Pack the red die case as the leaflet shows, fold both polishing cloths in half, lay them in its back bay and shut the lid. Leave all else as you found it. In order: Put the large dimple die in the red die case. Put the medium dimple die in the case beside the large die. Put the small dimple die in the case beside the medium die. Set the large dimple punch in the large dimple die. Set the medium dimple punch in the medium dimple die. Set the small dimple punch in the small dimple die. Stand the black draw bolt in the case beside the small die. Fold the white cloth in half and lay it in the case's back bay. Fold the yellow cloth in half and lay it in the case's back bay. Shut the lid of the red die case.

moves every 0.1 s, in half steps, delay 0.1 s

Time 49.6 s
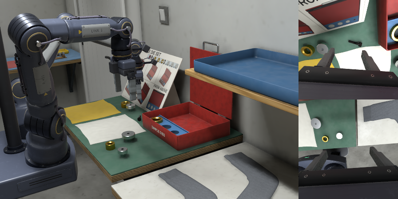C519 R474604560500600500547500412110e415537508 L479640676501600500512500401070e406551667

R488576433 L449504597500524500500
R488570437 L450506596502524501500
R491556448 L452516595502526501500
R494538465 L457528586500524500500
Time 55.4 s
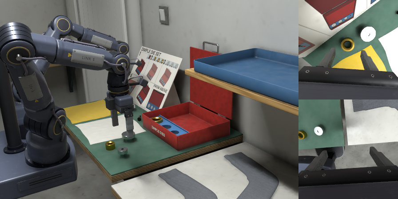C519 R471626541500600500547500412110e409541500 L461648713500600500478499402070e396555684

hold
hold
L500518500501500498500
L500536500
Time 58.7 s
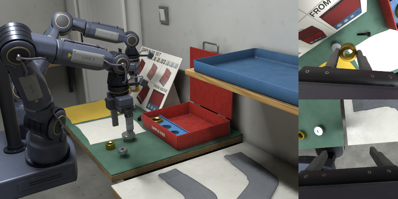C519 R471626540500600500547500412110e409541500 L477632680500600501484501401044e403550669

L546498404500494500500
L547498403
L544498408501496498500
L543498410501494498500
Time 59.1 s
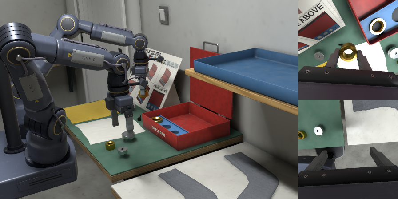C519 R471626540500600500547500412110e409541500 L488632659500600500487500401044e412552660

L544498408498496499500
L545498406498496499500
L544500408500496500500
L541506409500496500500
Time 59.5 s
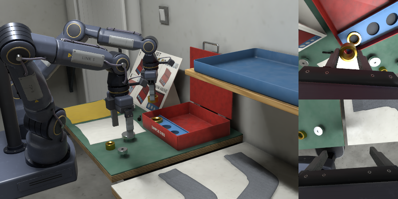C519 R471626540500600500547500412110e409541500 L499633638500600500491500400044e422558648

L537522420499496497500
L530538434499496497500
L519542460
L508538480500498500500
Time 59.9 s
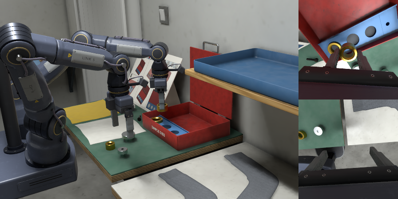C519 R471626540500600500547500412110e409541500 L507638620500600501494501400044e431568636

L503520495
hold
hold
hold
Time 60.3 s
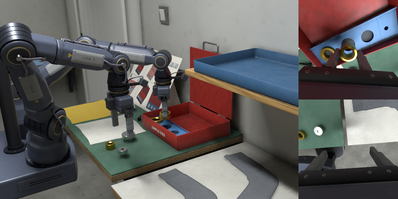C519 R471626540500600500547500412110e409541500 L509643617500600501495501400044e433572634

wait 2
L494498503
hold
L496496503
hold
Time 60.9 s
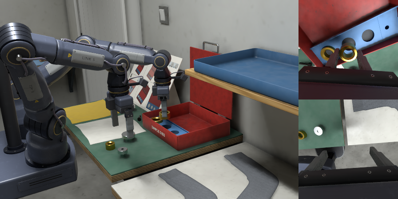C519 R471626540500600500547500412110e409541500 L508643618500600501495501400044e433571635

hold
L498516499
L498534499
L500540500
L499536502
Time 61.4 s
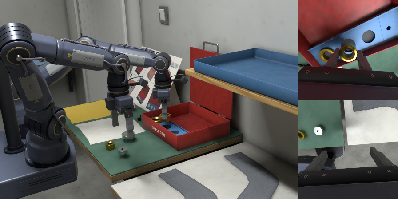C519 R471626540500600500547500412110e409541500 L509647617500600501495501400044e434573634

L497530501
L497524501
L497518501
L497514501
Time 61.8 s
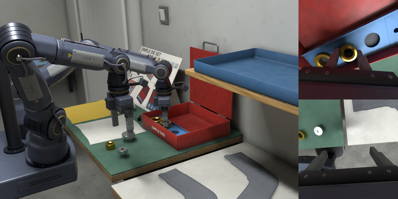C519 R471626540500600500547500412110e409541500 L509655617500600501495501400044e435575635

hold
L496500500
hold
hold
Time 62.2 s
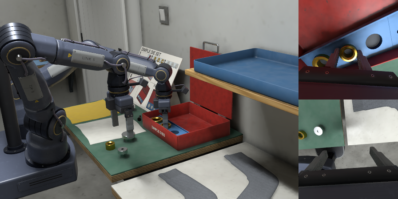C519 R471626540500600500547500412110e409541500 L509657618500600501495501400044e435576635

L498500499500500500511
hold
hold
L497498501
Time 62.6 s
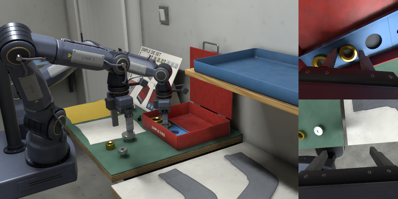C519 R471626540500600500547500412110e409541500 L509657617500600501495501400055e435576634

hold
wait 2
R490506519500500500460 L497478501
R482518543500500500460 L497454501
R473528569500500500460 L497432501
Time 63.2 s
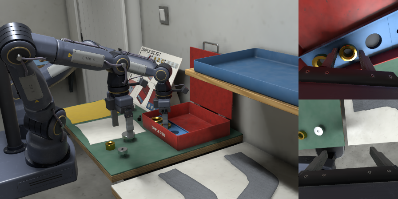C519 R470627542500600500547500412110e410541500 L509656617500600501495501400055e435576634

R466536586 L495420504
R463540596500500500460 L483418511500498500500
R462540598501500498473 L465426520500496500500
R462540598 L440452536500492500500
